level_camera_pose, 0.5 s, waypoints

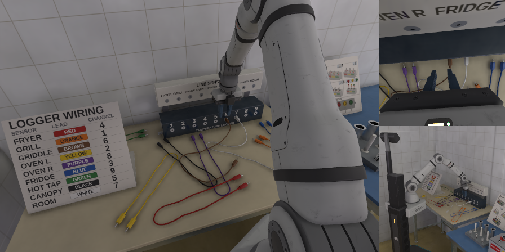R 129 467 733, -4 99 13, 96 0 26, 27. Base. Camera 568, -3 58 81, 100 5 0
R532617433496599513596500526027 B500500500

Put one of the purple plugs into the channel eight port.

R509625424496599512597501525027
